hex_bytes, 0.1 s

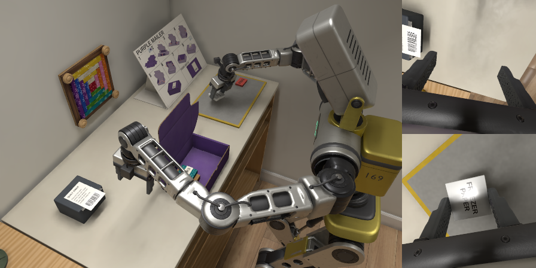R 70 934 1243, -22 94 26, 77 0 64, 54. L -202 808 635, -13 99 6, 89 14 -42, 90. Base. Camera 1010, 0 69 72, 100 0 0

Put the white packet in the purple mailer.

72C71F7748357FF7708608008008008008008002F3800800800
